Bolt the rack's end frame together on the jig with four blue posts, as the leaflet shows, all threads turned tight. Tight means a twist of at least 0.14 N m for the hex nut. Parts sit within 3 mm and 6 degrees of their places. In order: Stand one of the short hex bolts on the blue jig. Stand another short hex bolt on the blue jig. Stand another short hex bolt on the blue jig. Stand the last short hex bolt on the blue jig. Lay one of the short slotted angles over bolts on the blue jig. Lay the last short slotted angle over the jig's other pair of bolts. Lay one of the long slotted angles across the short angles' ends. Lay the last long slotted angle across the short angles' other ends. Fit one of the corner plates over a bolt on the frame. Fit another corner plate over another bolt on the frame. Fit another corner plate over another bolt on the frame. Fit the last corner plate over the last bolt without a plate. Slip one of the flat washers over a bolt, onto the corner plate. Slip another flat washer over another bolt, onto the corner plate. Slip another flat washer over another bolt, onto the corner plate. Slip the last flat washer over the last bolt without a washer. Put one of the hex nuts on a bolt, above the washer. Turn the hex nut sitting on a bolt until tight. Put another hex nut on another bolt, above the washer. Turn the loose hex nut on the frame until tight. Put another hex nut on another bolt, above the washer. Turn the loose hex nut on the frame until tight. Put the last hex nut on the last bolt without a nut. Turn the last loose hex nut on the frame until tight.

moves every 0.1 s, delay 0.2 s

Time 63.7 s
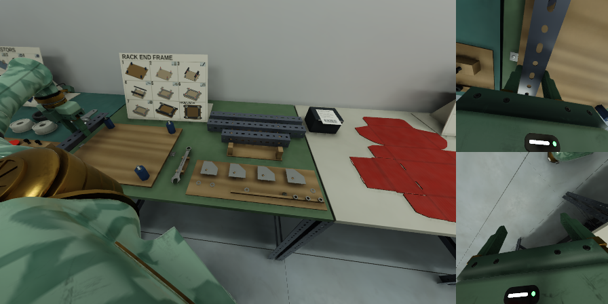C546 R620567193500600499427500568110e583506131 L356600369500600500599500487039e381548300 E542546

L500498500
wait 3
L500499500
L500502500
L500503500499500500500
L500504499
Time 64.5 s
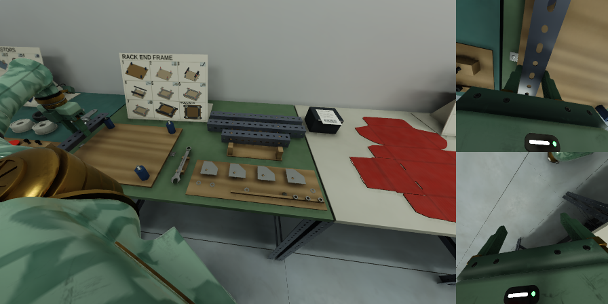C546 R620567193500600499427500568110e583506131 L356600369500600500599500487039e381548300 E542546

L500504500
L499504499
L500503499
L500503499
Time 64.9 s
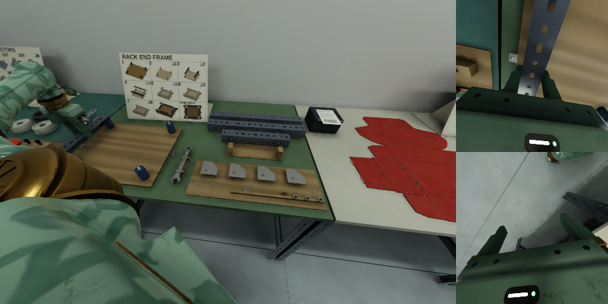C546 R620567193500600499427500568110e583506131 L356603369500600499599500487039e381549301 E542546

L500503500
L500504500
L500503500
hold
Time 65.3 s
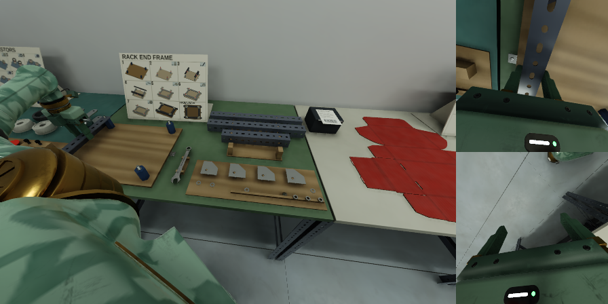C546 R620567193500600499427500568110e583506131 L356605369500600499599500487039e382549301 E542546

hold
L500501499500500500500
hold
hold
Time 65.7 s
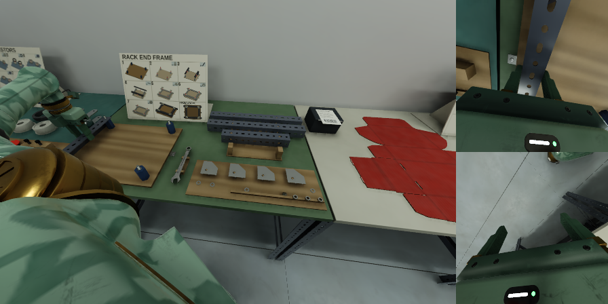C546 R620567193500600499427500568110e583506131 L356605369500600499599500487039e381549301 E542546

L500499500
hold
hold
hold
L500500500500500500510
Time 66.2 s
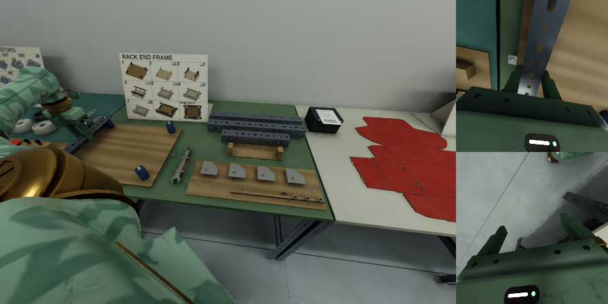C546 R620567193500600499427500568110e583506131 L356605369500600499599500487039e381549301 E542546

hold
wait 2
L500496499
L500487499
L504476499500499500500
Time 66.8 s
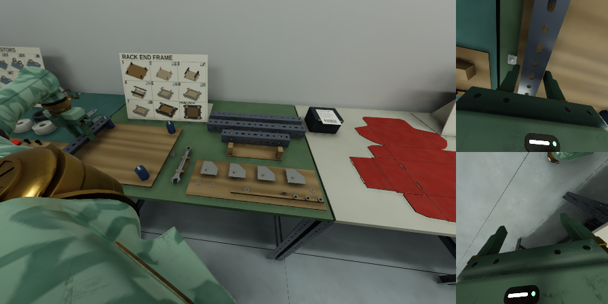C546 R620567193500600499427500568110e583506131 L356605369500600499599500487049e382549301 E542546

L514465500500496500500
L528464501500492500500
L543476501500488500500
L553489501500486500500
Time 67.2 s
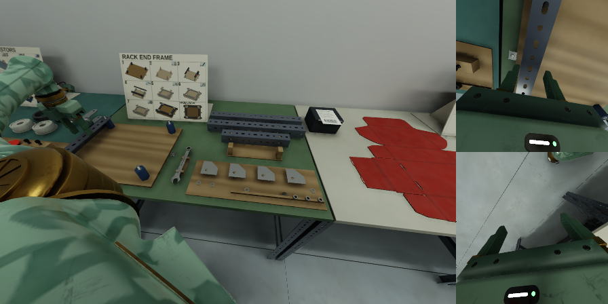C546 R620567193500600499427501568110e583506131 L359596369500600500599500489049e381546300 E542546

L558497501500485500500e498493496
L559499501500485499500e501494503
L559499501500484499500e503493507
L560500501499484499500e505493511
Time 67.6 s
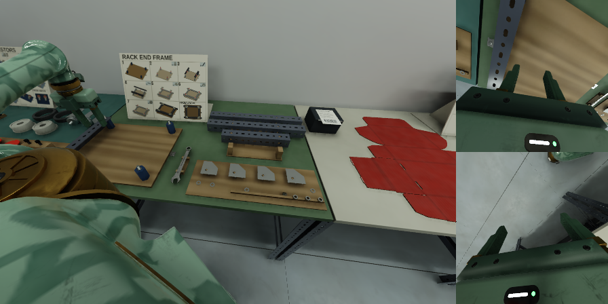C546 R620567193500600499427501568110e583506131 L379590369499600500600501508049e379542297 E542546

L560500502500484499500e507494516
L559500502500485499500
L559500501500485499500
L559499501500485499500
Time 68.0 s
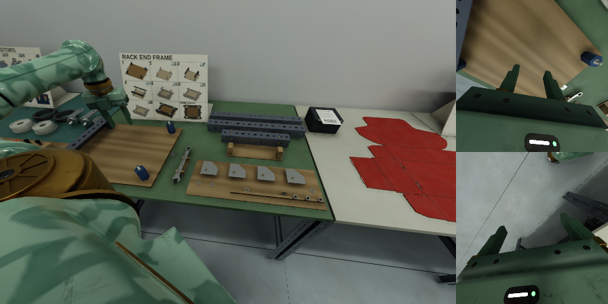C546 R620567193500600499427501568110e583506131 L403590370499600500595501530049e381539301 E542546

L559499501500484499500
L559499502500484499500
L558500502500485499500
L558500501500485499500
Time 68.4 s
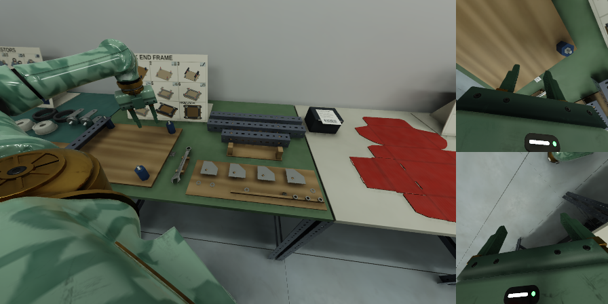C546 R620567193500600499427501568110e583506131 L428590370499600500586501550049e387538311 E542546

L558499501500485499500
L558499501500485499500
L558500502500484499500
L558500502500484499500e539510529
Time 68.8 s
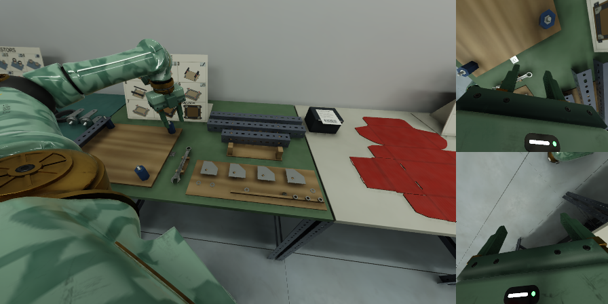C546 R620567193500600499427501568110e583506131 L452590370500600500573501568049e397541324 E542546

L558499501500484500500e542505527
L558498501501485500500
L558499501501485499500
L558500501500485499500
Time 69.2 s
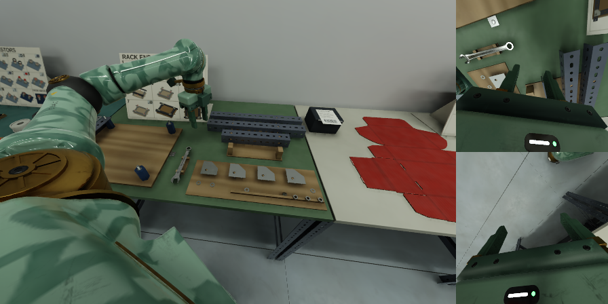C546 R620567193500600499427501568110e583506131 L477590371500600499556501583049e414545336 E542546

L558499501500484499500
L557499501500485500500
L558499502501485499500
L554504502501485499500
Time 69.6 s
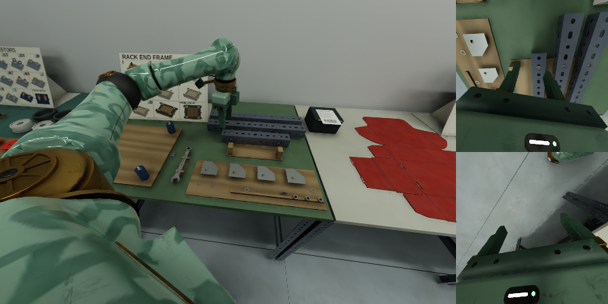C546 R620567193500600499427501568110e583506131 L501590371500600499536501593049e435546344 E542546

L546513501501487499500
L534520501500491499500
L518523501
L505519501501498499500
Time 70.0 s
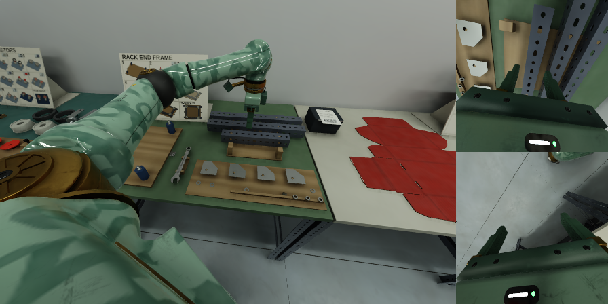C546 R620567193500600499427501568110e583506131 L523592372500600500516500599049e456546346 E542546

hold
L498502500
hold
hold
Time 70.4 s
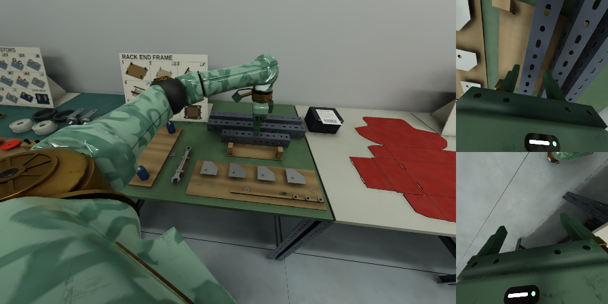C546 R620567193500600499427500568110e583506131 L528599372500600500512500599049e461549345 E542546

hold
L500508500500501500500
L501515500500502500500
L501519500
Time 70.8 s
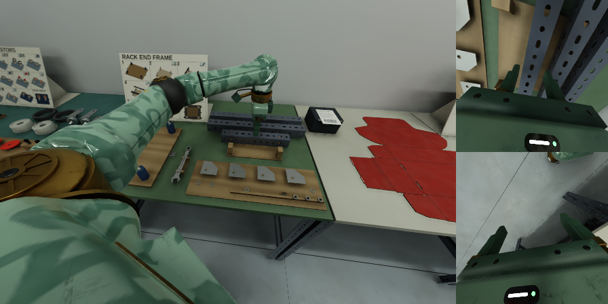C546 R620567193500600499427500568110e583506131 L528599372501600500512500599049e460550345 E542546

L500518500
L499515499
L500510499500500500500
L500505500
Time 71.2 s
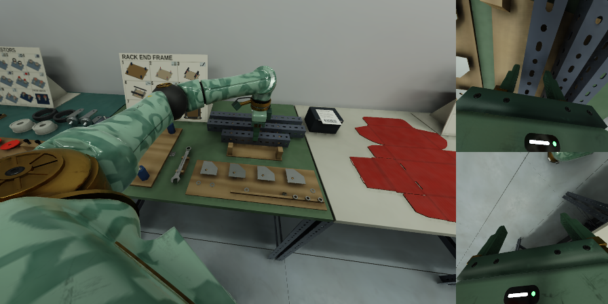C546 R620567193500600499427500568110e583506131 L528607372500600500514500599049e461553345 E542546

hold
L499500500
hold
hold
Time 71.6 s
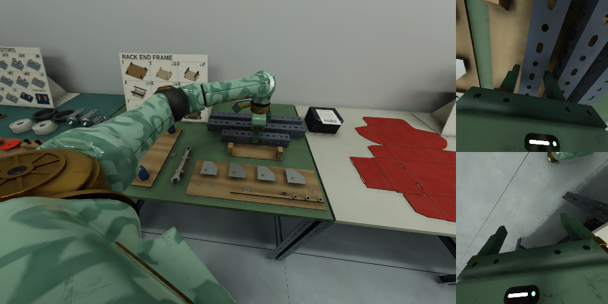C546 R620567193500600499427500568110e583506131 L529609372500600500514500599049e461555345 E542546

hold
L500499500500500500460
L500499500500500500460
L500499500500500500460
hold
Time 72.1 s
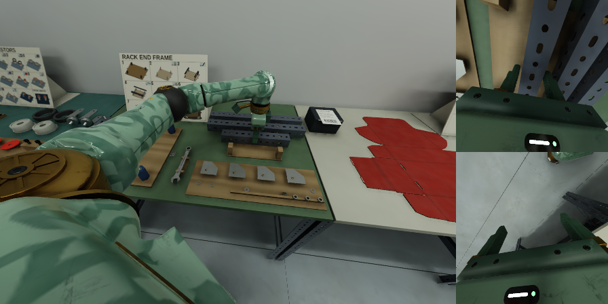C546 R620567193500600499427500568110e583506131 L528609372500600500514500599040e461555345 E542546

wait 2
L500488499
L499476499
L498461499
L495454498500499500500
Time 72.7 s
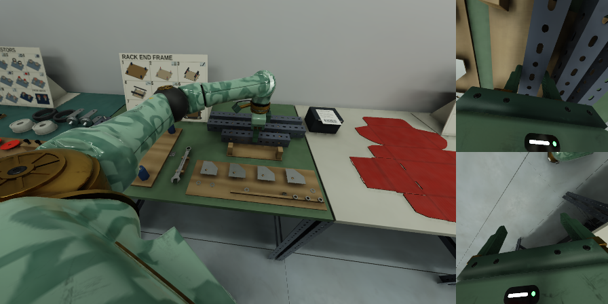C546 R620567193500600499427500568110e583506131 L529608371500600500514500599040e461554345 E542546

L480460496500493500500
L461474494500487500500
L447488492499481500500
L442495491499477500500
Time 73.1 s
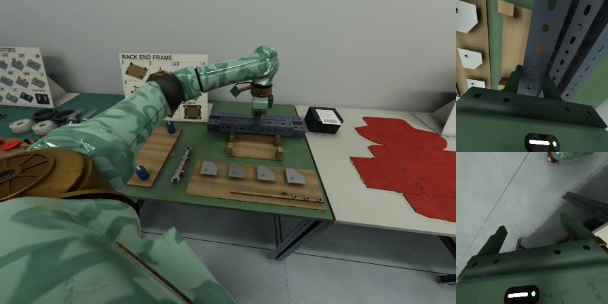C546 R619567193500600499427500568110e583506131 L525592371500600501510499600040e457546346 E542546

L442498490499473500500
L441499490499470500500
L441499490499468500500
L441499490499467500500
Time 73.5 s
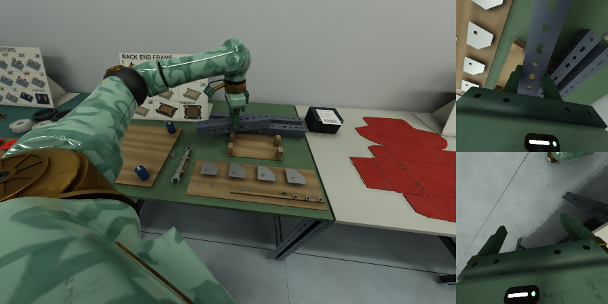C546 R620567193500600499427500568110e583506131 L503589368501600501478499597040e434543344 E542546

L441499490499467500500
L441500490499467500500
L441500490499467500500
L441499490499468500500
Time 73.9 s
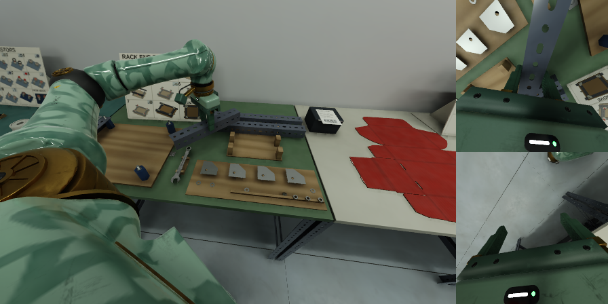C546 R620567193500600499427500568110e583506131 L479589364501600501436500577039e412542335 E542546

L441499490499470500500
L441499490499473500500
L444501490499477500500e470501460
L450504491499482501500e475504463
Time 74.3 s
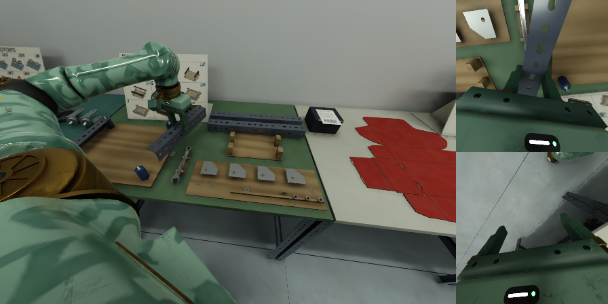C546 R620567193500600499427500568110e583506131 L454589361501600501409500540039e394542320 E542546

L466510494500489501500
L482513497500494500500
L494509499
L498503500
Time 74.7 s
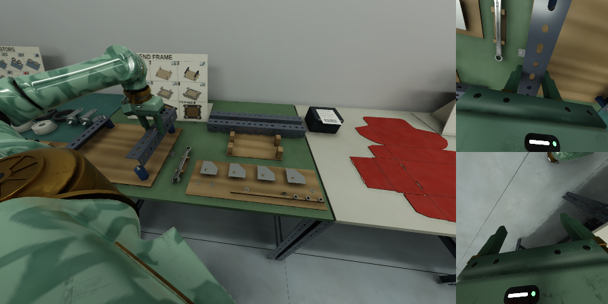C546 R619566193500600499427500568110e583505131 L435591358500600500401500515039e384542306 E542546

hold
hold
hold
hold
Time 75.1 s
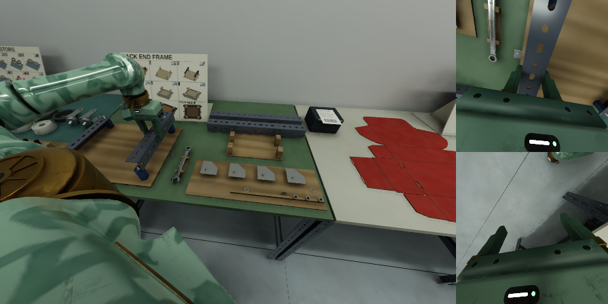C546 R619566193500600499427500568110e583505131 L433594357500600500401500513039e383543304 E542546

hold
L499503499
L498508499499500500500
L497511500
L497511500
L498509500
L498507500
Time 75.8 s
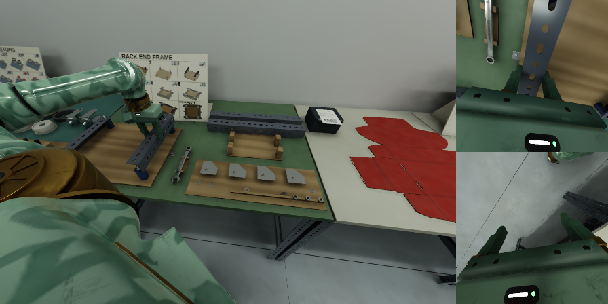C546 R619566193500600499427500568110e583505131 L432597358500600499401500513039e383543304 E542546

L499503500
hold
L500499499
hold
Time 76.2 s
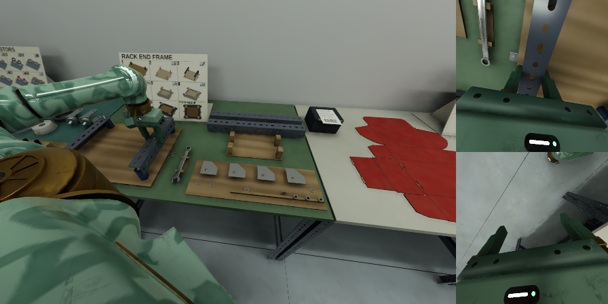C546 R619566193500600499427500568110e583505131 L432601358500600499401500513039e383543304 E542546

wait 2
L500499500
L500501500
L500503500
L500504499
L500504499
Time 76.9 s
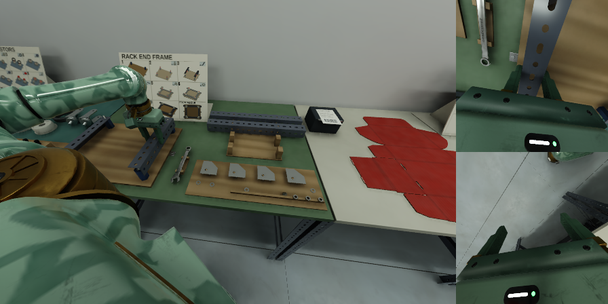C546 R619566193500600499427500568110e583505131 L432602358500600499401500513039e383543304 E542546

L500504499
L500504500
L500504500
L500504500
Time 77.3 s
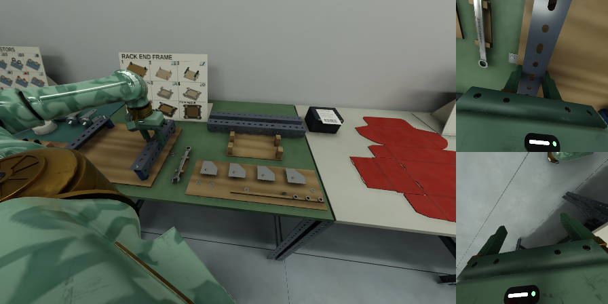C546 R619566193500600499427500568110e583505131 L432604358500600499401500513039e383543304 E542546

L500504499e500504500
L500503499
hold
hold
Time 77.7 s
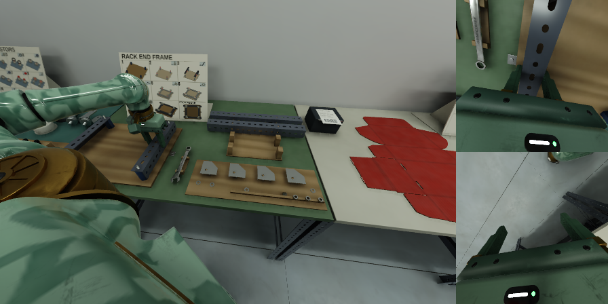C546 R619566193500600499427500568110e583505131 L432607358500600500401500513039e383544304 E542546

hold
hold
L500499500
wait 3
L500500500500500500510
hold
hold
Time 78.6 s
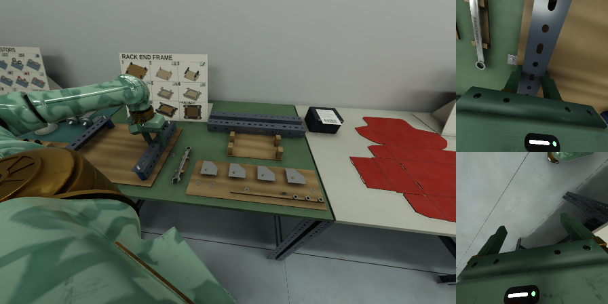C546 R620567193500600499427500568110e583505131 L432607358500600500401500513039e383545304 E542546

hold
L499496499
L499489499
L502478500500501500500
L508466502500504500500
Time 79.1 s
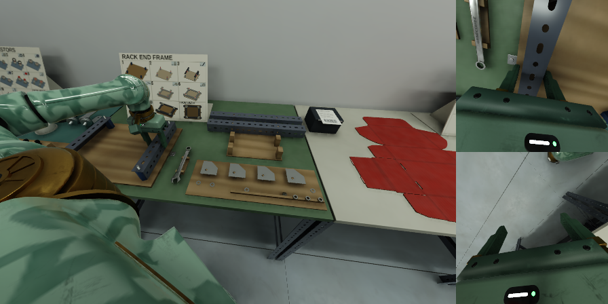C546 R620567193500600499427500568110e583505131 L432606358500600500401500513049e383544304 E542546

L518463506500509500500
L532471511500515500500
L544483515500521501500
L550494517499524501500
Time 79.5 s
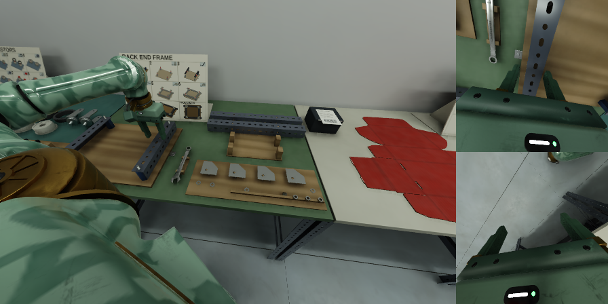C546 R620567193500600499427500568110e583505131 L435594359500600500402500519049e384542307 E542546

L552498518500525500500
L551499517500524499500
L551499517500524500500
L551500518501525500500e542497532
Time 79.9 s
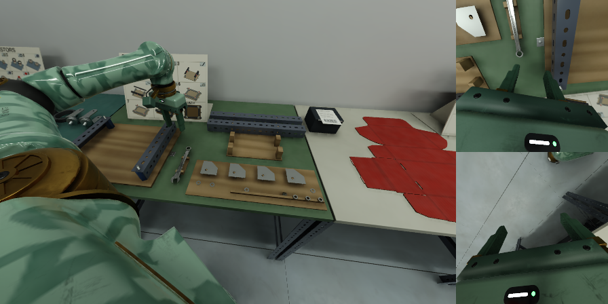C546 R619567193500600499427501568110e583505131 L455590366500600499413500550049e396542323 E542546

L552500518501525500500e544497528
L551499518501524499500
L550500517501524499500
L551500518501524499500
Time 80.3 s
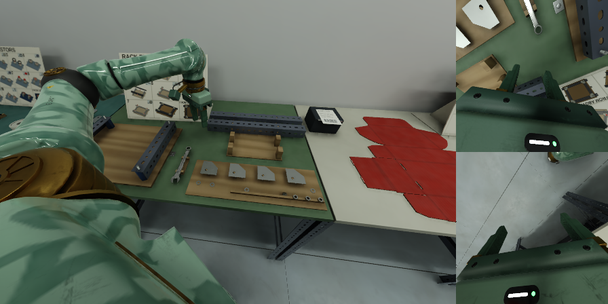C546 R619567193500600499427501568110e583505131 L476590373499600499436500577049e414541336 E542546

L551500518501525500500
L551499518501525500500
L551499518501524500500
L551500518501524499500
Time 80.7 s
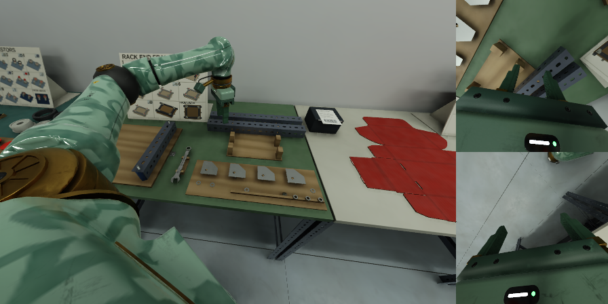C546 R620567193500600499427501568110e583505131 L498590380500600499467501594049e435543344 E542546

L548504517501523499500
L538514514502519500500
L526522509502513500500
L512522505
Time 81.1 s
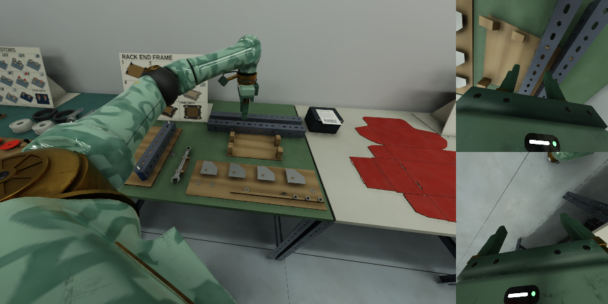C546 R620567193500600499427501568110e583505131 L519591387500600498501502600049e460544346 E542546

L503516503
L499508502
hold
hold
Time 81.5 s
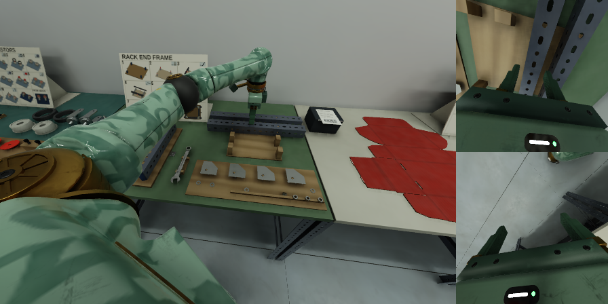C546 R620567193500600499427500568110e583505131 L526599389499600499512501599049e470548344 E542546

hold
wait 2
L499507501500501500500
L499514501
L499517501500501500500
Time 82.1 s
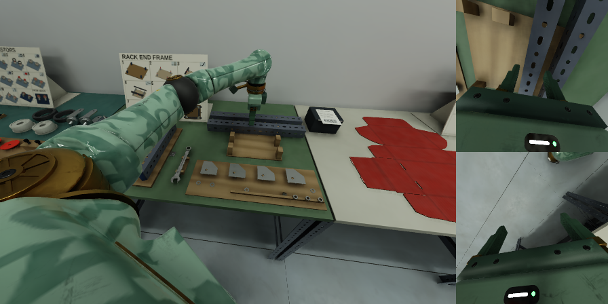C546 R620567193500600499427500568110e583506131 L526600389500600500512500599049e469548344 E542546

L499516501
L500514500
L500509500
L500504499
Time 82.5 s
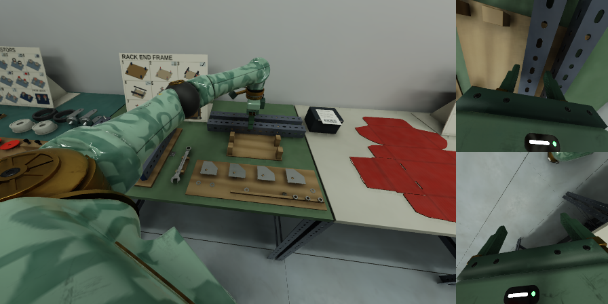C546 R620567193500600499427500568110e583506131 L526606390500600500513500599049e470552344 E542546

L499501499
hold
hold
L500499500500500500460
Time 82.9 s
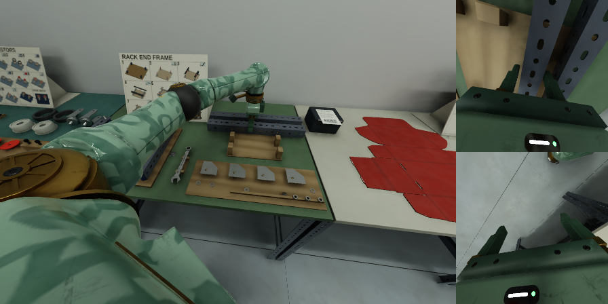C546 R620567193500600499427500568110e583506131 L526609390500600500513500599049e470553343 E542546

L500499500500500500460
L500499500500500500460
L500500500500500500490
L500500500500500500490
